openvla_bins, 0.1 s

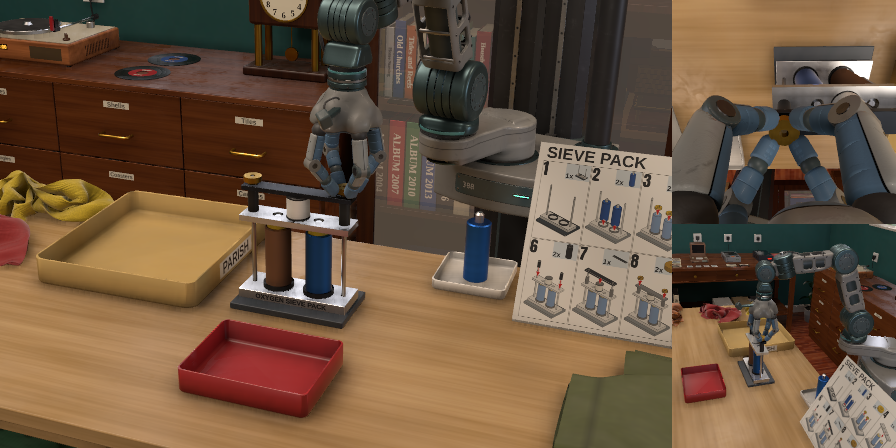R 14 -63 1547, -1 92 39, -42 -36 83, 21, tips 0 -20 156, 20 0 156, 0 20 156, -20 0 156. Base. Camera 777, 1 -92 -39

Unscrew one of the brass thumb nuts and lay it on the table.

128 128 128 129 88 111 10 128 128 128 129 128 129 128 129 129 127 128 129 128 128 128
